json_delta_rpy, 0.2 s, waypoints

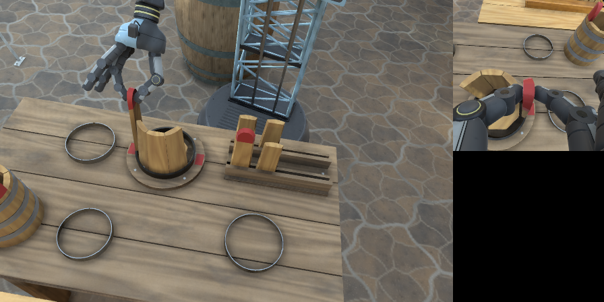R 716 -171 1012, 71 11 -70, 21 -98 6, 8, tips 0 -18 175, 30 99 175, 0 14 177, -30 96 176. Base. Camera 1201 246 1630, -56 -18 -81, -39 92 7

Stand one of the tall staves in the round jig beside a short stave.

{"arm": {"position": {"x": 0.0, "y": 4.9, "z": -4.8}, "rotation": {"roll": -1.2, "pitch": 0.0, "yaw": 0.3}, "grip": 0.00, "thumb": {"thumb_x": 0.0, "thumb_y": 18.4, "thumb_z": -8.3}, "middle": {"middle_x": 0.0, "middle_y": -28.9, "middle_z": -14.3}, "ring": {"ring_x": 0.0, "ring_y": 0.7, "ring_z": -0.5}}, "base": {"forward": -0.1, "left": 0.0, "turn_left": 0.0}}
